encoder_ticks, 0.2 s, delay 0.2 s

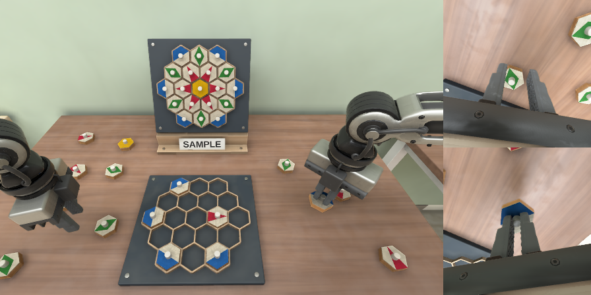R joints 101 63 -116 124 -95 74 -70, 349 -250 83, -1 0 -100, -76 -65 1, 11. L joints 70 69 -83 122 -103 83 -27, 356 276 71, 1 0 -100, 99 17 1, 29. Torso joints 383. Base. Camera 121 -8 479, 71 -7 -70, -9 -100 0
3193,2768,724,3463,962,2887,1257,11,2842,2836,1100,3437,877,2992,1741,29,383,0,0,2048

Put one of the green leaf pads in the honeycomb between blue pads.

3146,2537,786,3356,996,2879,1345,0,2803,3041,1106,3456,906,2920,1563,29,384,0,0,2048
